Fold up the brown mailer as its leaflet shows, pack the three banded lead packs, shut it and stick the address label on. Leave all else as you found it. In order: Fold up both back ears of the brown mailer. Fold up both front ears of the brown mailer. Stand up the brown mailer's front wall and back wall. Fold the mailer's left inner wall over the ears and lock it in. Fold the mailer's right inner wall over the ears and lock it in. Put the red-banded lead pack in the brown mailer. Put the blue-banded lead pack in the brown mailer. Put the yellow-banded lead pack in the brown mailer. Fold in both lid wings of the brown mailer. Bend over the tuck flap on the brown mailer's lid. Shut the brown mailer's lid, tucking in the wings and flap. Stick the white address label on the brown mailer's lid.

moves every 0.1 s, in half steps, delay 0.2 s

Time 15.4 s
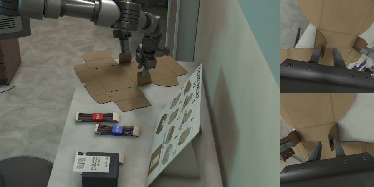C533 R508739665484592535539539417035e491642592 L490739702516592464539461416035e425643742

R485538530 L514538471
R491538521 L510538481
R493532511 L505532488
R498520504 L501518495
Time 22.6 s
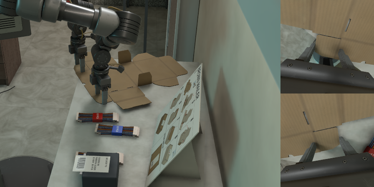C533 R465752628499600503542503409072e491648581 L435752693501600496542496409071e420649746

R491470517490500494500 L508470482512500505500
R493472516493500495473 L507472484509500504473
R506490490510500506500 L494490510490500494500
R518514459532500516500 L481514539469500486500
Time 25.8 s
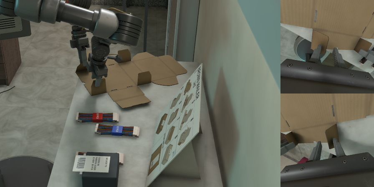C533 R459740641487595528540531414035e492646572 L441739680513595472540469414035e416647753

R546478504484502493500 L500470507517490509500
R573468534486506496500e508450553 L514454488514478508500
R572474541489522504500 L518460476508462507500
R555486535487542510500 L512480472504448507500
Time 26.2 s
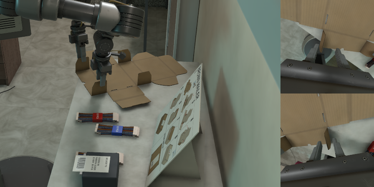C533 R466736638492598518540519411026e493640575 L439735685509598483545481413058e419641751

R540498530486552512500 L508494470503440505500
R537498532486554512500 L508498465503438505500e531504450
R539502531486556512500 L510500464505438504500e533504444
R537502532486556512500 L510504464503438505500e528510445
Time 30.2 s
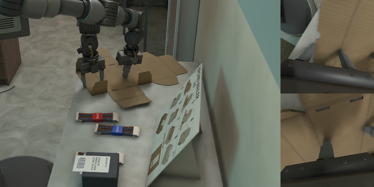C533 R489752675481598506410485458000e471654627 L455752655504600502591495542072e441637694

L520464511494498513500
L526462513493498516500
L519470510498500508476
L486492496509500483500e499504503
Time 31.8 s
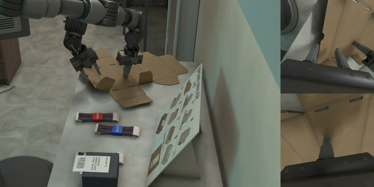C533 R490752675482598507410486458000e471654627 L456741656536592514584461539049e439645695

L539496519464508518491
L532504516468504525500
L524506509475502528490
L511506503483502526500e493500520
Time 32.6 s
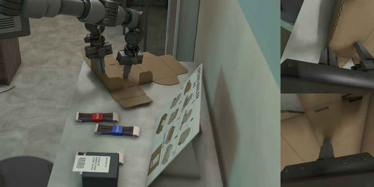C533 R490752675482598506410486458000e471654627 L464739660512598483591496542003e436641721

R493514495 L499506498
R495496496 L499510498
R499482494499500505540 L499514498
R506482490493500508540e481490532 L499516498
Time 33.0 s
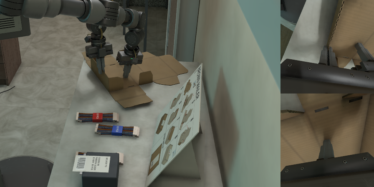C533 R490752675482598506410486458000e471654627 L464739660510598482591499543002e436641721

R519480493492500509540e451492563
R523484500492500509540e443502565
R531476501492500507540e458504543
R533480493494498501540e487496514
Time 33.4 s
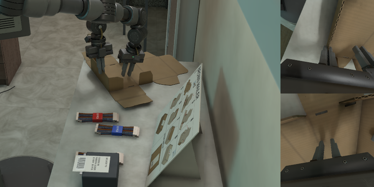C533 R491748673476597502411479459028e469653631 L464739660510598482590499543002e436641722

R540484486498498492540e518480492
R541496483502500483536e547468466
R543498487508500477500e570466437
R545494490510498473500e576468419
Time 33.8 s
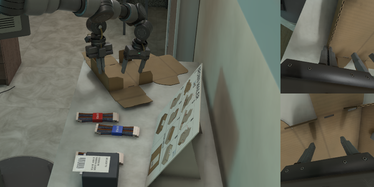C533 R498744672478598499411480459085e465651636 L464739660510598482591499543002e436641721

R546492492510498473500
R532494495508500482500
hold
R504502500
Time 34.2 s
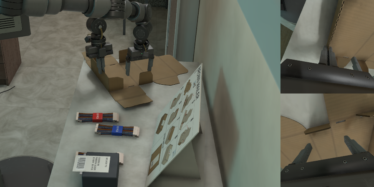C533 R506743669495600505409498458100e478645622 L464739660510598482591499542002e436641722

hold
hold
hold
hold
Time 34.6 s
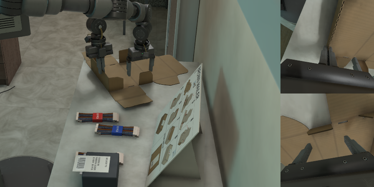C533 R507743669497600506409500458100e480645619 L464739660510598482591499543002e436641721

R504504500
hold
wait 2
R512512481
R523520464
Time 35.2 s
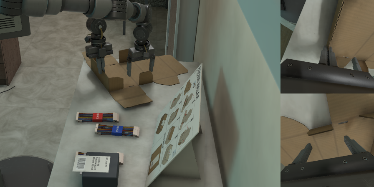C533 R507743669497600506409500458100e480645619 L464739660510598482591499543002e436641721

R529526451500498500500
R525522455
R504516467
R486506480
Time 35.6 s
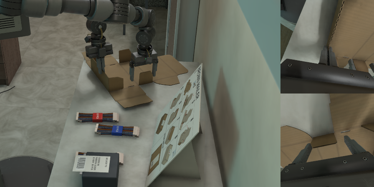C533 R511747662497600506410500457100e481647616 L464739660510598482591499543002e436641722

R479490487
R479474491
R475468489
R471466486499500503495
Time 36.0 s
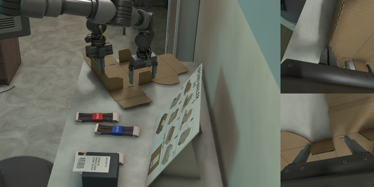C533 R509746659498600507410501457101e485646609 L464739660510598481591499542002e436641722

R468468484
R466472485498500504487
R465476483496500509500
R463482480494500513500
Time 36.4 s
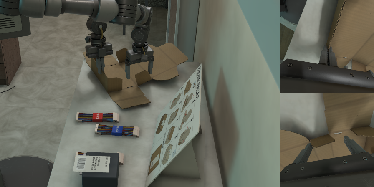C533 R505739657499600507409503458091e489641601 L463739659508598481591500541002e436641722

R460488479495498515500
R457492478492498514500
R455500478494500513500
R456506479495500512500
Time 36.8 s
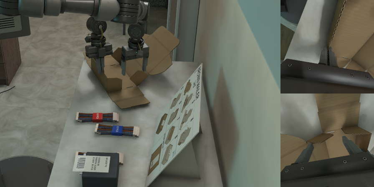C533 R499734654495600506410498457089e491638597 L463739659508598481591500540002e436641721

R457516478498500508500e504504486
R463522480498500504500e501510486
R475528484499500498500
R487528494502500496496
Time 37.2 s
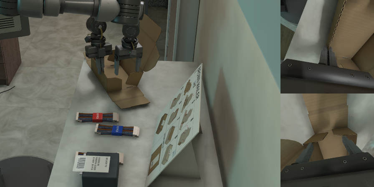C533 R491732650493600504410496457088e492637594 L463739659509598481591500540002e436641721

R498526497502500496500
R502526499502500499500 L505514501501496502528
L509510504
L512504505501494502500
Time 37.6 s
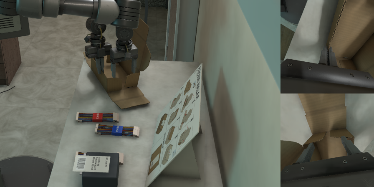C533 R489734649500600507410503457084e492639590 L463739659509598481591499540002e436641721

hold
L505490504498498501522
L494460522
L487428545500504500500
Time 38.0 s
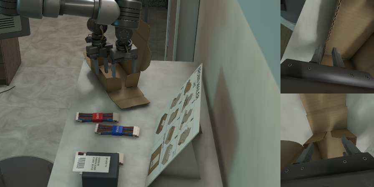C533 R489734649501600508410504458084e492639590 L464739660509598482590500543037e436641721

L480432562502522496500
L476460571506542494500
L472486583508554493500e472460564
L471494593507556492500e465460571
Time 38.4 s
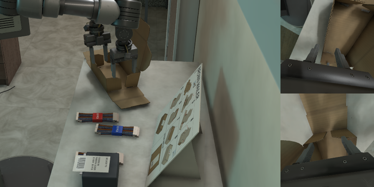C533 R489734649501600508410504457084e492639590 L461728668509598481594498534048e434633730

L468496597505556493500
L467496600505556493500
L469498599507556492500
L475502597507556492500
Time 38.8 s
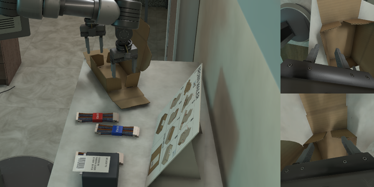C533 R489734649501600508410504458084e492639590 L454726686508598483600491497048e427625743

L484510597507556492500
L496518593504556491500e448508553
L509530592503556489500e451520547
L518538591503556489500e452532541
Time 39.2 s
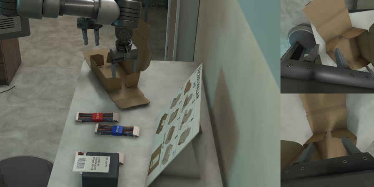C533 R489734649501600508410504458084e492639590 L449726705508598484590486459048e417621757

L526542589503556489500e465532527
L526546589502556487500
L530544589502556487500
L526542582502552487500e483526510
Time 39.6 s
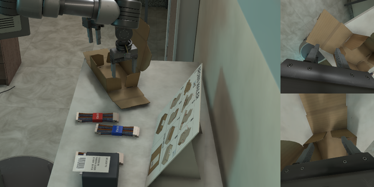C533 R489734649501600508410504458084e492639590 L452733723509598482567481428048e408627765

L520528555500536493500e491526505
L509514523501516497500e493516504
L506502503
hold
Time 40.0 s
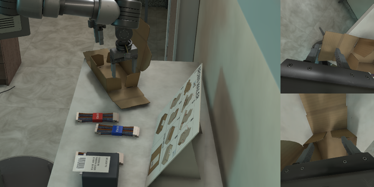C533 R489734649501600508410504458084e492639590 L456740736510597479542477412048e405632767

hold
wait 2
L507506500
hold
hold
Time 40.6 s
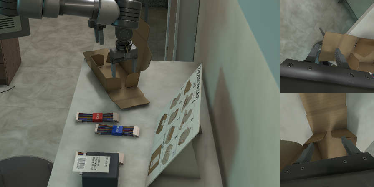C533 R489734649501600508410504458084e492639590 L456740736510597480542478412048e405632767

hold
R498522497497500506492
R495522496497500506484
R493522495
hold
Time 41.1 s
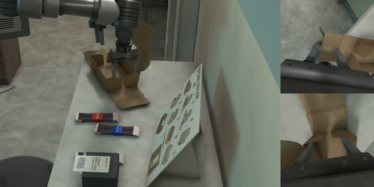C533 R489734649501600508410504458084e492639590 L456740736510597480542478412048e405632767

R496516498
hold
L503502501
hold
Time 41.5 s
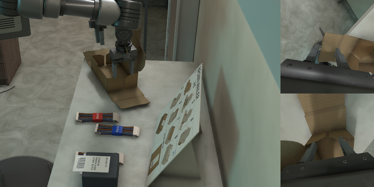C533 R488735649499600507410502457068e492640590 L457740736510597480542478412048e405632767

hold
hold
L505526497495504499500
L510548494490508494500
L509558495488506495500
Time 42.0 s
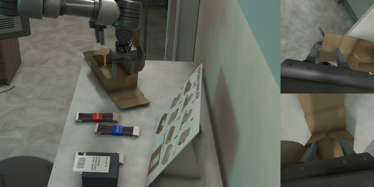C533 R488735649499600507410502457068e492640590 L457740736510597480542478412048e405632767

L508546498490502494500
L508526486488500495500
L513506474487500494500
L515478470484500493500
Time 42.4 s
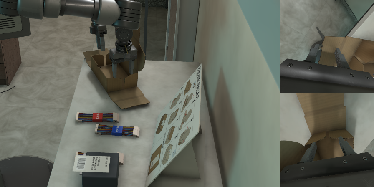C533 R488735649499600507410502457068e492640590 L458749735512595473538470412048e405640765

L516454472482500492500
L520432463482500492500
L522420455486500492500
L525416444498500485500
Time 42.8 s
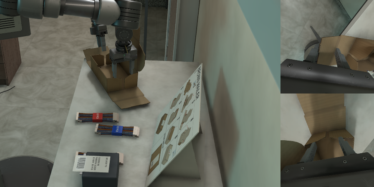C533 R488735649499600506409502458068e492640590 L460746731516592463536460416049e403641767

L528420436509500476500e497454511
L530430425521500472500
L535440417525498472500
L539458411527496475500
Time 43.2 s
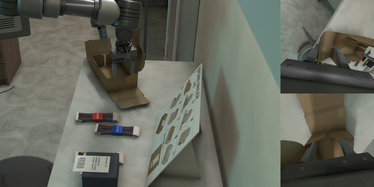C533 R488735649499600506409502458067e492640590 L464730721525589461532455417049e400633770

L541474407530496476500
L539494411527496475500
L536510422523496473500
L526522441514498476500e541536451
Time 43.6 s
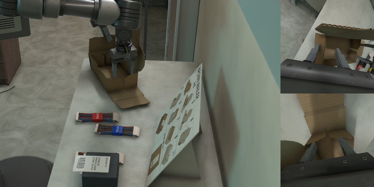C533 R488735649499600506409501458068e492640590 L471721704542588479526466410048e410629763

R499516498 L518526459502502480500e516536472
L510528478495504487500e491540501
L506526487491506492500e480536514
L504520495492506498500
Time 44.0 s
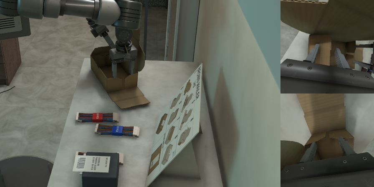C533 R488735649499600507409502458068e492639590 L476723691557582488522472407049e419634753

hold
hold
hold
L495510519497500499478
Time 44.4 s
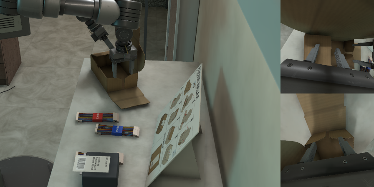C533 R488735649499600507409502458068e492639590 L477726689559579483518467407048e417639754

L489514534497500499460
L489518541501498502500
L494518529508494507500
L497516515519488512500
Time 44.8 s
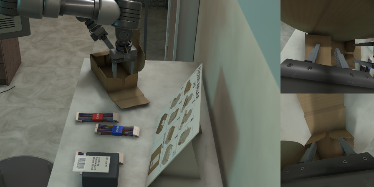C533 R488735649498600507409502458068e492639590 L476727692560578482518466408038e414639757

L500512504527482515500
L503506501530480515500
L504504502529482514521
L500504512522486510500
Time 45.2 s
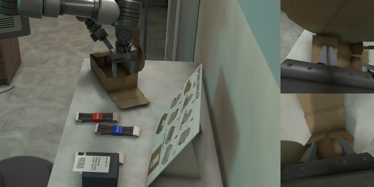C533 R488735649499600507409502458067e492639590 L475729695556582495526476406006e419638752

L496502521516490507540
L493502527509494504530
L492502530506496503537
L493504527
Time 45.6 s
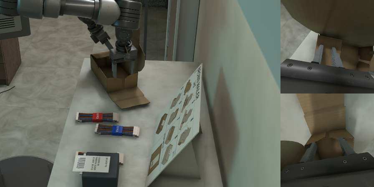C533 R488735649499600507409502458067e492639590 L474729697551585512536492407032e427636741

L493506525501500502520e490494519
L490512519495502499500e480498530
L489516513489506497496e466510545
L489524504480512493500e446520563
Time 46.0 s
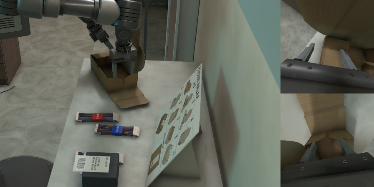C533 R488735649499600507409502458067e492639590 L472729702550585515537495407081e426636743

L495526496475518489485e435530568
L503526489478516490500e446534550
L508526482484512493487e467534526
L512528477e493528500
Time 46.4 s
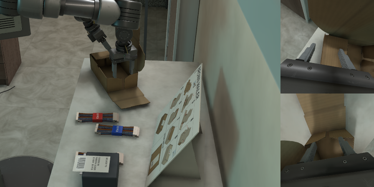C533 R488735649499600507409502458067e492639590 L471733703554584502530482406066e417638754

L512532481501500502492e513524479
L511536487514492508500e538520450
L510540497526484513492e555522424
L506538503530480513500
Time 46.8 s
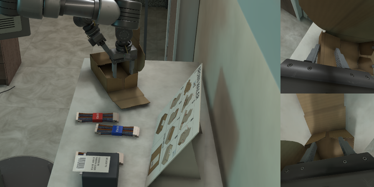C533 R488735649499600507409502458067e492640590 L472737699557582494525476406045e415644755

L505536504528482512490
L501526509518488508500
L500512507508494507488
L500504512504496502500
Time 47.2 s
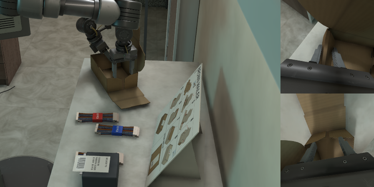C533 R488735649499600507409501458068e492639590 L473744700550585515537495407028e424648741

L498500513501498502490
L497496515503500501490
L498496513504500502490
L500496512504498502491
